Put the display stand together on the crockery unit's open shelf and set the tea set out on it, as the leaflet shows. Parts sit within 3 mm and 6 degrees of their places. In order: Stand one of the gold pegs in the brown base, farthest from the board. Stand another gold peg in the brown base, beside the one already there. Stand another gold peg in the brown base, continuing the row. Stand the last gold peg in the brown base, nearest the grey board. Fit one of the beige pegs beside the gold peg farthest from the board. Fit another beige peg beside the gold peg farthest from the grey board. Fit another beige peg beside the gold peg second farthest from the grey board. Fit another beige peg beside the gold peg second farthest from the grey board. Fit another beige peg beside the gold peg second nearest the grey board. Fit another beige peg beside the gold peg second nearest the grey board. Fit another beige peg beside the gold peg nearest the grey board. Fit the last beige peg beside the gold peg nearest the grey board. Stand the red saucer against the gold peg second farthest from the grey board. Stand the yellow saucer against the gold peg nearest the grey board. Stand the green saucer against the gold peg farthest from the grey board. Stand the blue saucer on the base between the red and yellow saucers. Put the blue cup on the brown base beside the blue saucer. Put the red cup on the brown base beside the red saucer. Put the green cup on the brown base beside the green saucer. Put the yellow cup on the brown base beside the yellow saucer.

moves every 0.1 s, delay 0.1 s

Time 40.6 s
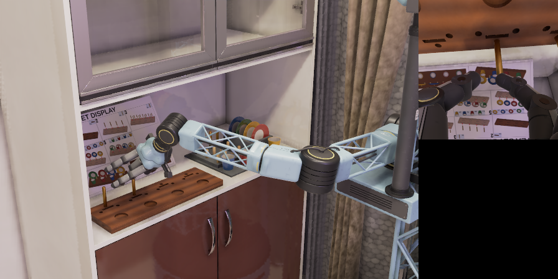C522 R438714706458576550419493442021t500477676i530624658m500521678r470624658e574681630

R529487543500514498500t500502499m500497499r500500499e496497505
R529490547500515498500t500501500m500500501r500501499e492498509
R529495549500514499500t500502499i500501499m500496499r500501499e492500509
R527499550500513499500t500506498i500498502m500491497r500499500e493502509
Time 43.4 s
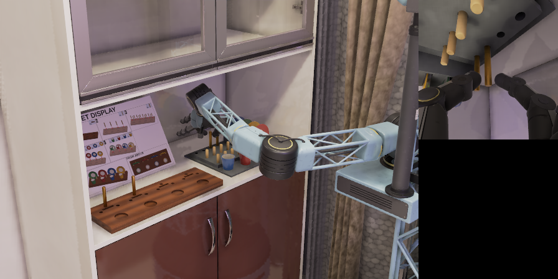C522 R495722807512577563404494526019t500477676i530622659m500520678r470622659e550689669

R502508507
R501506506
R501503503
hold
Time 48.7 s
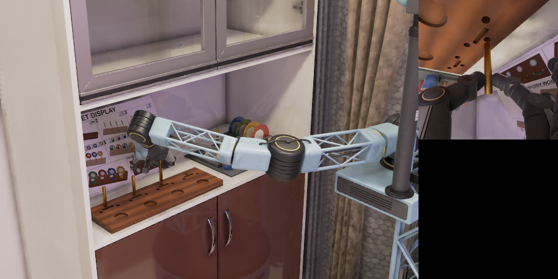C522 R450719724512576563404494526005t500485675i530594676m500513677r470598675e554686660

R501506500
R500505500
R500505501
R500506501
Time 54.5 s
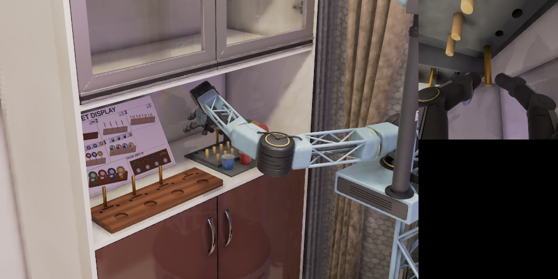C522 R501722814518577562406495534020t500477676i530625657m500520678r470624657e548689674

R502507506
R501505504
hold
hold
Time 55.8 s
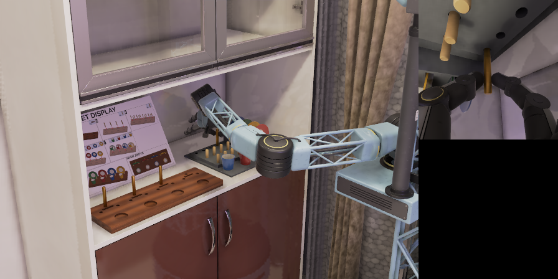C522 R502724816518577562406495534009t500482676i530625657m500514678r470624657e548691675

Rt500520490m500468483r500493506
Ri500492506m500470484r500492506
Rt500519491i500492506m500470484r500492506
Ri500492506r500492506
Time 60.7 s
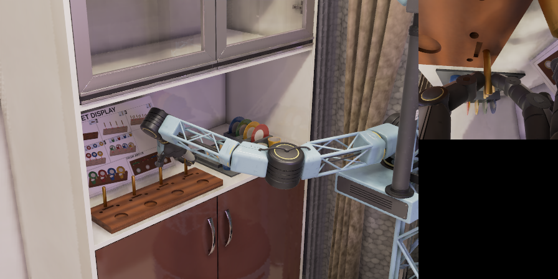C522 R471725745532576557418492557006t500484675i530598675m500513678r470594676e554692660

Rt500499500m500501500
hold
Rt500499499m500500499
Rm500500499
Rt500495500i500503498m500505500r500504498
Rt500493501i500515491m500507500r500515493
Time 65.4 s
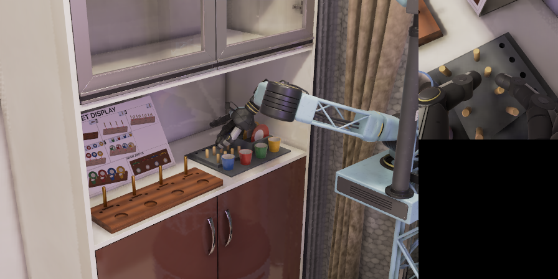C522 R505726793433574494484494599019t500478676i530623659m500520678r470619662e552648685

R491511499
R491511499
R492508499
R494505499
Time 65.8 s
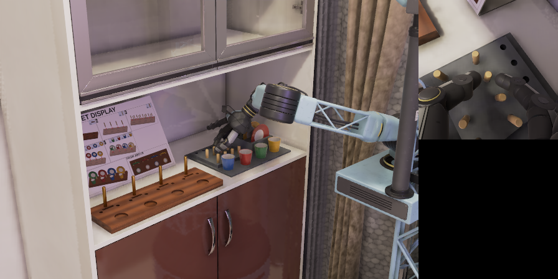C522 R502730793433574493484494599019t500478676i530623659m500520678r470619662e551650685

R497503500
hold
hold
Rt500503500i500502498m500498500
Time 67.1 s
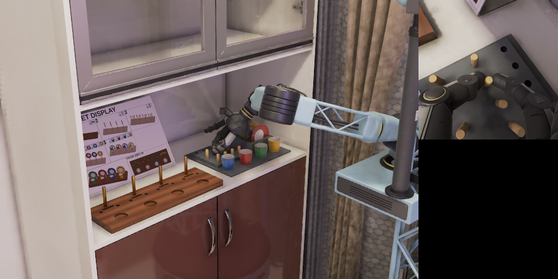C522 R500731793433574494484494599005t500486675i530614666m500514677r470612667e551651685

Rt500521490i500495503r500496503
Ri500496503
Rt500516493i500497502m500474488r500497502
R501499500t500510496i500499501m500482493r500497502e499503499
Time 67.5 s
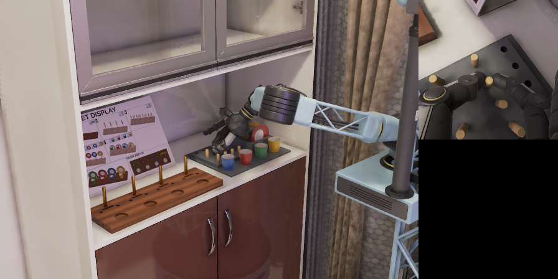C522 R500731793433574494484494599005t500486675i530608670m500514678r470609670e551651685

R501493500t500509497m500485494e500500499
R500487500e502495499
R500483497500499500500e504491497
R499482493500498500500e505490495
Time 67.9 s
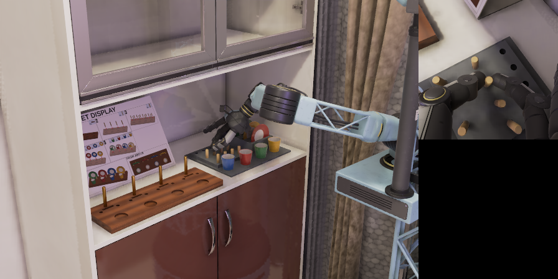C522 R500727792433574493484494598006t500485676i530605672m500514678r470607671e552649684

R496482481500495500500e507490488
R493482469500492500500e510488481
R489483459500490500500t500510496i500502498r500501499e513487474
R486483452500489501500e514489472
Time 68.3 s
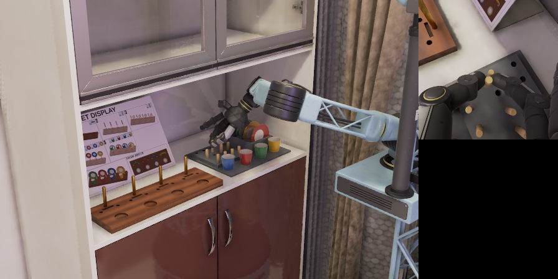C522 R498720780434574487474494596006t500485676i530605672m500514678r470607671e556644677

R482485449500488501500r500500499e514492471
R479487449500488500500r500497502e514493474
R476490451500488500500t500511495m500483493r500495503e512496477
R473491452500488501500r500494503e511497479
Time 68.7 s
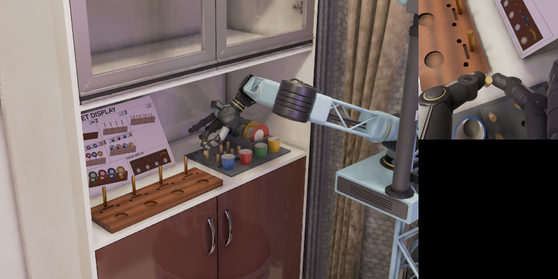C522 R489714759437574476458493590006t500485676i530601674m500514678r470605672e562642665

R469493453500489501500r500497501e509499483
R467494455500490500500r500498501e506502486
R465496457500490500500t500512495m500481492r500496502e504504489
R464497458500491501500t500513495m500480491e502505492
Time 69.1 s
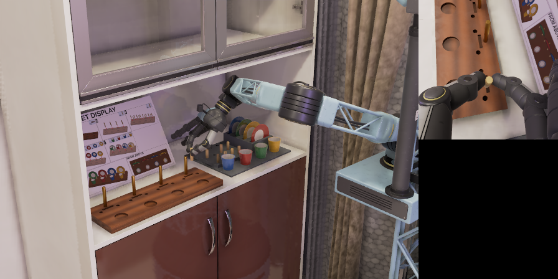C522 R473712737442574466443493582006t500485676i530601674m500514678r470599675e565642659

R462498459499492501500t500515493m500477489e501506494
R461498459499492501500t500517492m500474487r500498501e499507496
R460499460500492500500t500519491m500471485r500498501e497508499
R459498461500493501500t500521490m500468483e496509500
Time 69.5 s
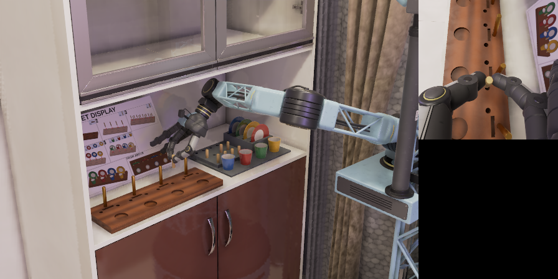C522 R459711721446574460435493575005t500486675i530601674m500514678r470597676e564645657

R458498461500493501500e495510502
R458498462500494501500t500520490e493510505
R458498462499494501500e491512508
R458498462499494501500e489513511
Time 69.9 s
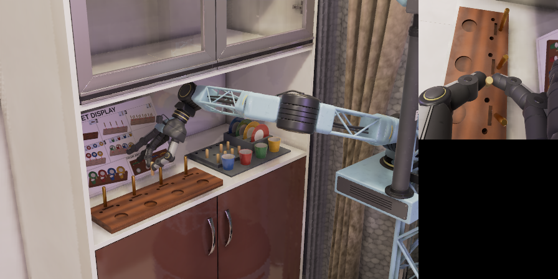C522 R441710705451574455427493568005t500486675i530601674m500514677r470596676e561650659

R457499463499494501500e487515515
R456499464500494501500e485516520
R458500468500494501500e484516525
R461500472499494501500e483516530
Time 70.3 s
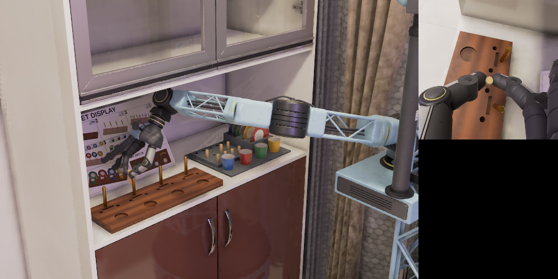C522 R423710689456575451421493561005t500486675i530601674m500514677r470596676e555657668

R465501477499495501500e483518532
R470503484499495501500e485518534
R475506489498496501500e485518536
R477508492498496501500
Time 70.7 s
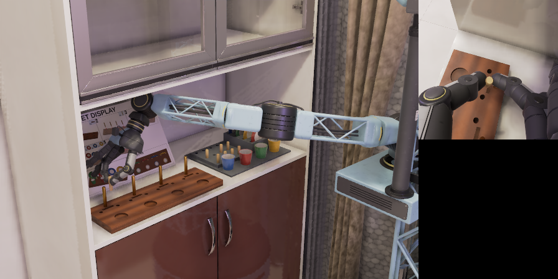C522 R410712680460575447416494554005t500486675i530601674m500514677r470596676e548664683

R482518496499497501500
R487527500499497501500
R493528502
R497521503
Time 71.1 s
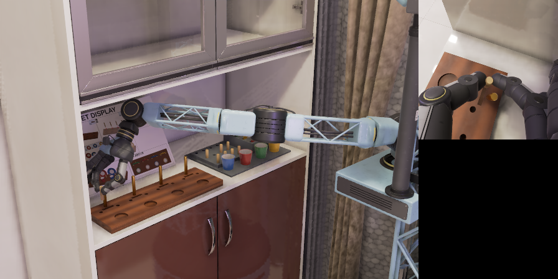C522 R404722679463575445414494550005t500486675i530601674m500514677r470596676e544673696

R500510502t500518492m500471485r500499500
R500503501t500512495i500505497m500479491r500498500
Rt500508497m500485494r500498501
Ri500506496
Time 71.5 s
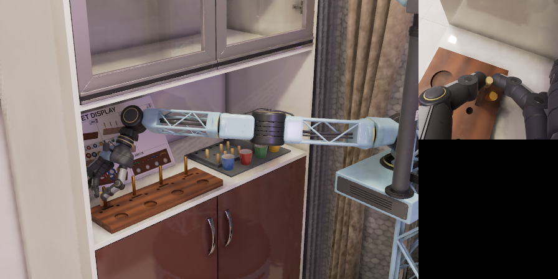C522 R404724679462574444414494551005t500485676i530603674m500514678r470594676e544674695

hold
R501500498
R501501496
R500501494
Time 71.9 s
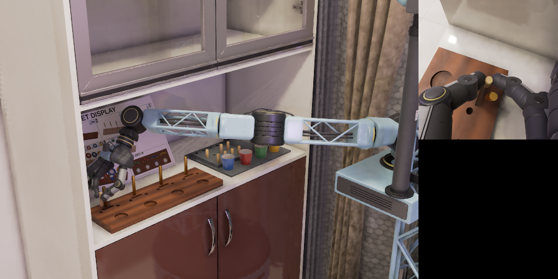C522 R404725679462574444414494551006t500485676i530603674m500514678r470594677e544674694

R500501495
R500502495501500500500
R501502494
R500501494r500501499
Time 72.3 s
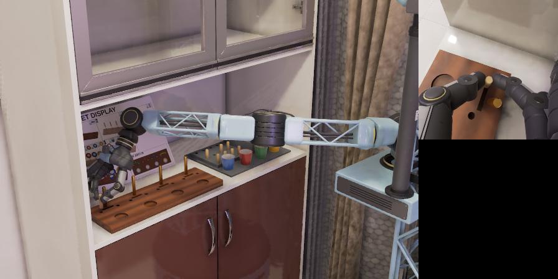C522 R404726676462575445414494551006t500485676i530603674m500514678r470594677e544675693

R500501495
R500502495
R501503496
R501503499
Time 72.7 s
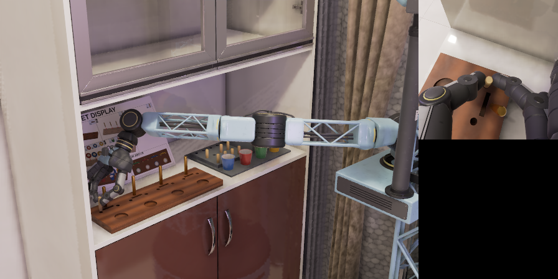C522 R404727674462575445414494551006t500485676i530603674m500514678r470595676e544675692

R500504501
R500505501
R501506500e498507499
R501505500e498507498
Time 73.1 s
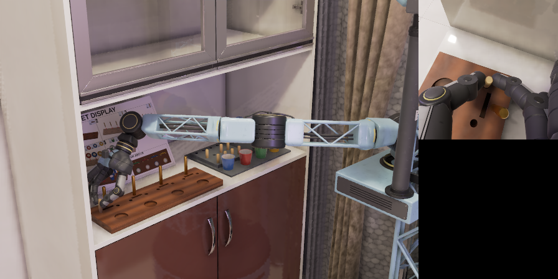C522 R404729674462575445414494551006t500485676i530603674m500514678r470595676e544677692

R500505500
R500504500500500500500
R501506500
R500506500
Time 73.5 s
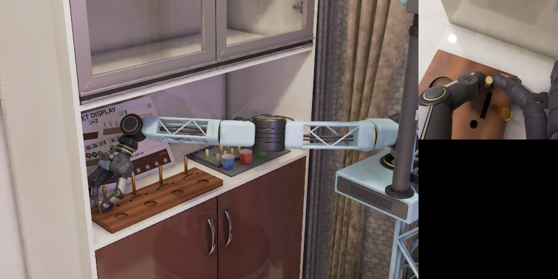C522 R404731674463575445414494551006t500485676i530603674m500514678r470595676e544678691

R500505500
hold
Rt500512495m500481492
Rt500514494m500478490
Rt500516493m500475488
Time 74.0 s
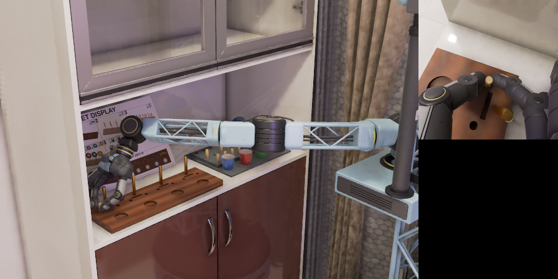C522 R404732674462575445414494551005t500485676i530603674m500514678r470595676e544679691

R500500500t500517492m500474487
hold
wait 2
Rt500511496i500504498m500482493
Rt500503499i500501499m500496499
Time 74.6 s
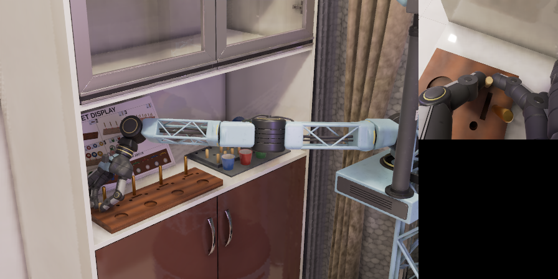C522 R404732674463575445414494551005t500485675i530603673m500514678r470595676e544679692

Rt500499500i500499500m500501500
Ri500499501
Rt500499499m500500499
Rt500499500
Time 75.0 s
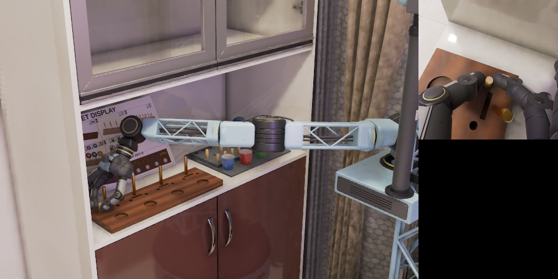C522 R404732674463575445414494551009t500484676i530603673m500516678r470595676e544679692

Rt500495500i500502499m500503500r500504498
Rt500493500i500510493m500505500r500515492
Ri500510493m500505500r500517491
Rt500497500i500514489m500502500r500516490
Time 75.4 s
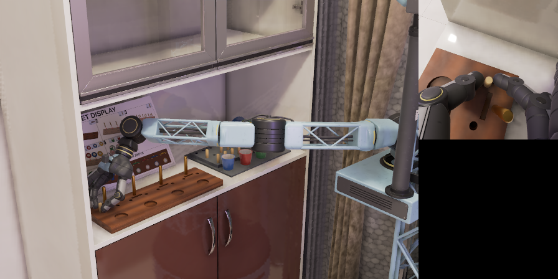C522 R404732674463575445414494551017t500479676i530608671m500519678r470603672e544679692

R501498501i500511491r500516489
R504494505r500513490
R506490508
R507487509i500507495r500503497
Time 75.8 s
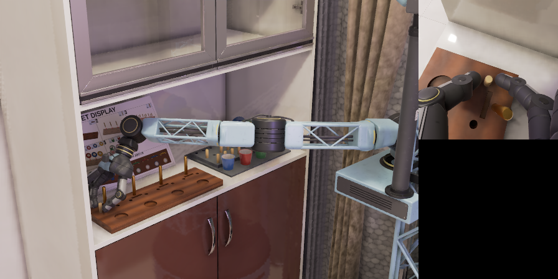C522 R405731675462575445414494551020t500477676i530613666m500521678r470622660e544677690

R505485507501500500500r500504497
R502482503504500501500
R501478501506500503500i500505496r500503497
R504474500509499504500i500505496
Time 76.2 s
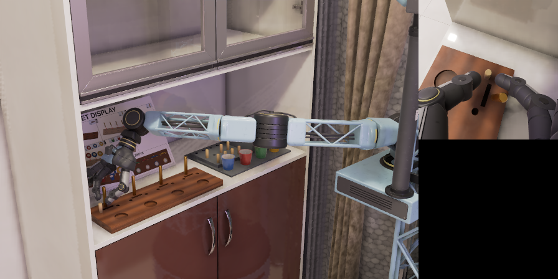C522 R406724678461576448414491550020t500477676i530617663m500520678r470624658e546671686

R511474504511499504500i500505496e512482468
R523478514511499503500i500505495e517482458
R534484523510499502500e519483455
R541492530509499500500e520484460
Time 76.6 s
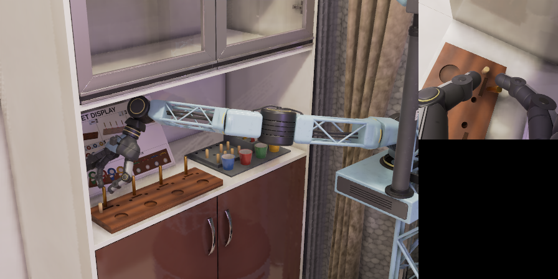C522 R413715682458580458414479547020t500477676i530623659m500520678r470625657e552663670

R544498533509499499500e517487467
R545503534508499498500e515492472
R546504534507499497500e512494478
R545505535506499496500e510494484
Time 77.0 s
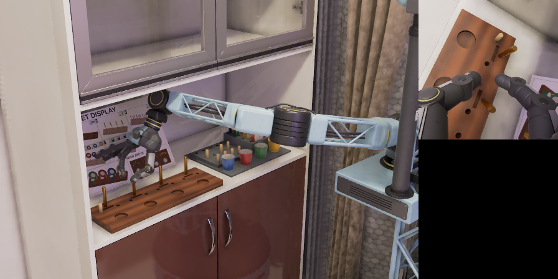C522 R431714695458584467414474544020t500477676i530624657m500520678r470625657e560659657

R545506535506499496500e508496487
R544508535506499495500e507499489
R545509535506499495500e505500491
R544508535506499495500e504502492
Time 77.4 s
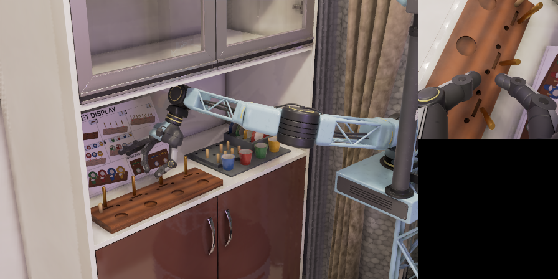C522 R450716710462588473412475541020t500477676i530625657m500520678r470625657e563657651

R545509535506498495500e503502494
R544509535507498495500e502504495
R543509536509498494500e502507494
R543509535511498494500e502513491
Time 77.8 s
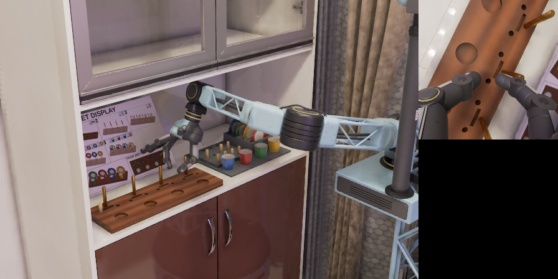C522 R469720724467592480410476536020t500477676i530625657m500520678r470625657e565658648

R541508535513498493500e501514492
R535506532515497492500e501518491
R528504529517496492500e501523490
R522501528518496492500e500526491
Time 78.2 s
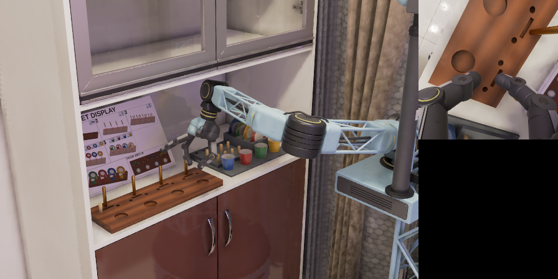C522 R485723738476597497407477529020t500477676i530625657m500520678r470625657e566665644

R520499530518496491500e498526495
R523498537517496490500e495523501
R527497542515496491500e494520504
R530497546513497492500e492517508
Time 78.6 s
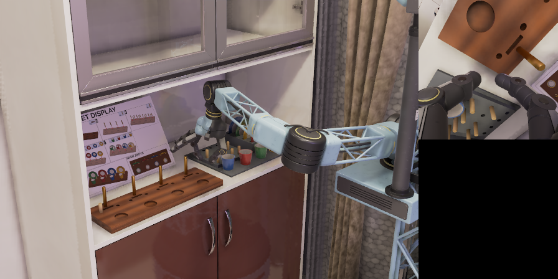C522 R494722753487597519403484518020t500477676i530625657m500520678r470625657e564674643

R530499545510497492500e491516510
R527501542508498493500e490513513
R524503537506499494500e490511514
R517506527504499496500e493512509
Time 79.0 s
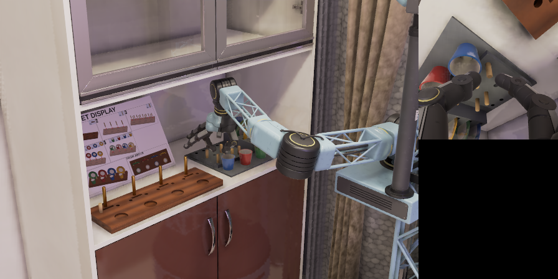C522 R506722771495595531401491512020t500477676i530625657m500520678r470625657e560679648

R510508517503499497500e495508507
R504505508e498504503
hold
hold
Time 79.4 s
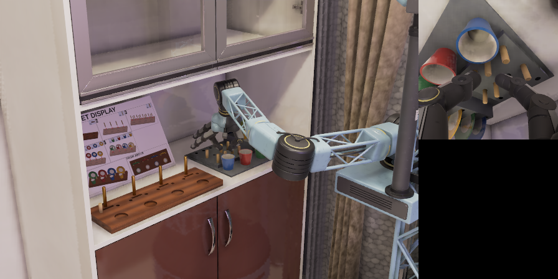C522 R510724777498594534401494511020t500477676i530625657m500520678r470625657e559681650

R500500500
R501502501
R501506502
R500510503
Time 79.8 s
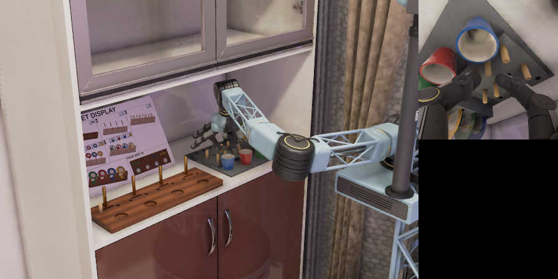C522 R510725777499594535401494511020t500477676i530625657m500520678r470625657e559681650

R500513504
R500513504e498510502
R500510504
R500507503
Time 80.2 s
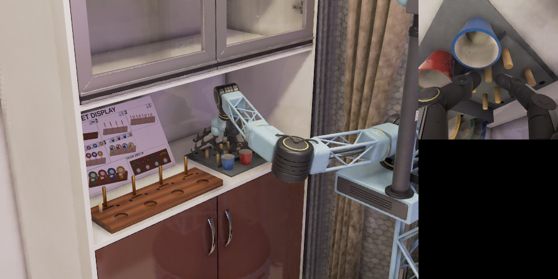C522 R510730779499594535401495511020t500477676i530625657m500520678r470625657e558685651

hold
hold
hold
Rt500503500m500497500
Rt500504500m500496500
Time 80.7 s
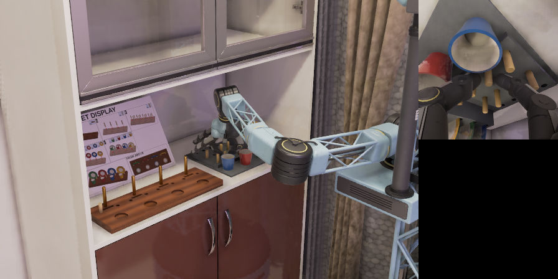C522 R510731779499594535401494511019t500478676i530625657m500520678r470625657e558685651

Rt500504500m500496500
Rt500504500m500496500
Rt500504500m500496500
Rt500504500m500496500
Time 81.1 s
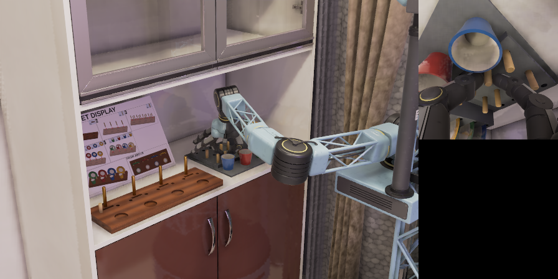C522 R510731779498594535401494511010t500482676i530625657m500516678r470625657e558685651

Rt500499500m500499500
Rt500507497i500497503m500487495r500496503
Rt500515493i500494505m500475488r500493506
Rt500521490i500493506m500469483r500493506
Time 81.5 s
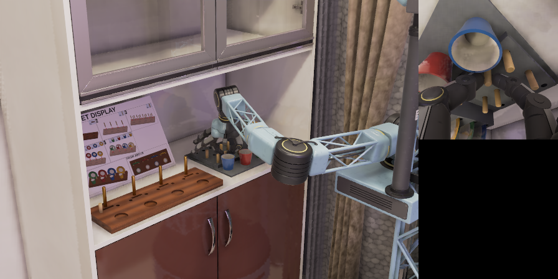C522 R510731779498594535401494511006t500483675i530622659m500513677r470621660e558685651

Ri500492506m500471484r500492506
Rt500521490i500492506m500471484r500492506
Rt500520491i500492506r500492506
Ri500492505m500470484r500492505
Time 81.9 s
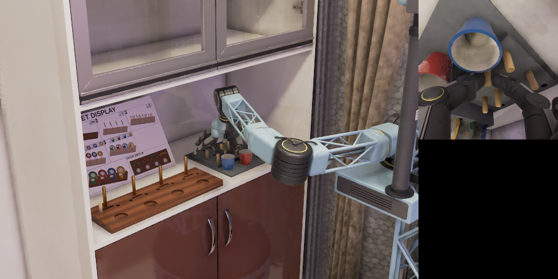C522 R510731779499594535401494511005t500484675i530612667m500513677r470611668e558685651

Ri500492505r500492505
R500496500i500492505r500492505
R500490500i500492505r500492505
R500484500i500492504r500492504
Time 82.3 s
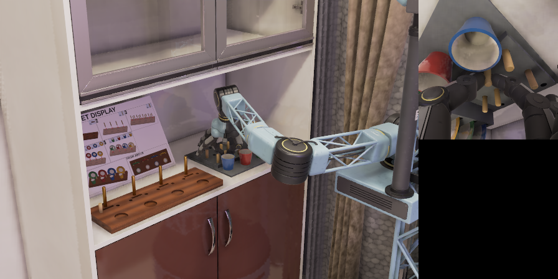C522 R510729779499594535401494511005t500484675i530603672m500513677r470603673e558683651

R500482500i500493504r500495502e500492501
R497478495502499501500i500494503r500497501e503494496
R493474488504497503500r500497501e509497485
R487476479506495505500
